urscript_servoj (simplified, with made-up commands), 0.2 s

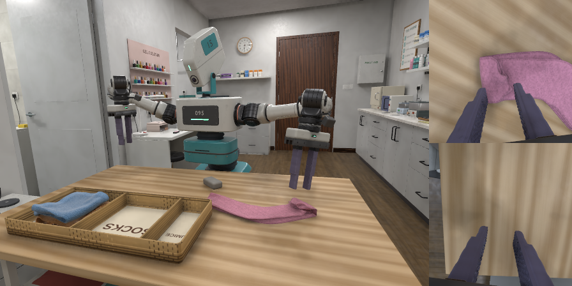R joints 132 53 -111 109 -63 95 -40, 400 -250 943, 0 0 -100, 100 5 0, 39. L joints 123 78 -116 83 -79 87 50, 466 519 861, 18 -9 -98, 71 -68 19, 41. Torso joints 213. Base. Camera 1221 607 1137, -88 -43 -19, -44 90 -3
right: servoj([2.2985, 0.9203, -1.9317, 1.9030, -1.0964, 1.6596, -0.6998])
right: rq_move(176)
left: servoj([2.1549, 1.3640, -2.0292, 1.4440, -1.3875, 1.5158, 0.8748])
left: rq_move(174)
set_torso([0.213])
set_base([0.000, 0.000, 0.0000])

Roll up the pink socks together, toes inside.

left: servoj([2.1261, 1.4883, -2.0279, 1.5435, -1.4486, 1.3721, 0.8673])
set_base([0.000, 0.000, 0.0002])
